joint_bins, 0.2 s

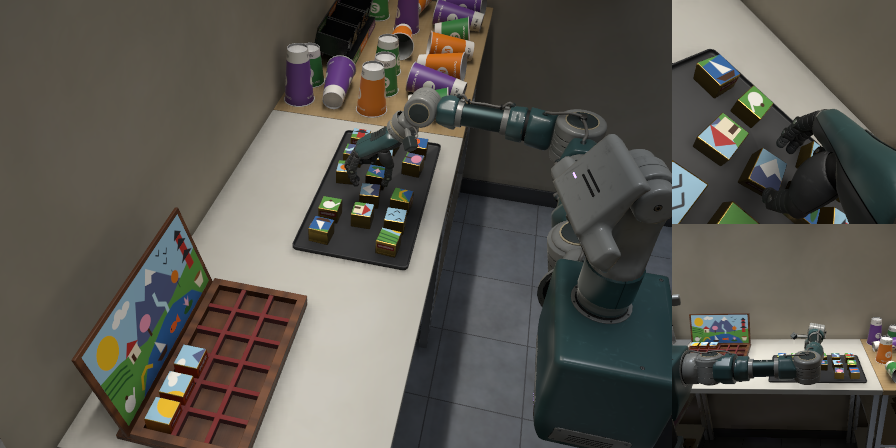R joints 77 93 -78 87 99 -53 -15, 480 -539 69, 0 0 -100, 99 11 0, 50, tips 15 14 125, 24 79 125, 7 79 126, -10 40 66, -21 39 60. Torso joints 628. Base. Camera 248 700 1032, 19 -73 -66, -97 -25 0

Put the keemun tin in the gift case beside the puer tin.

127 128 127 128 129 130 128 135 128 127 128 128 129 128 128 129 128 128 128 128 128 128 128 128 128 128 128
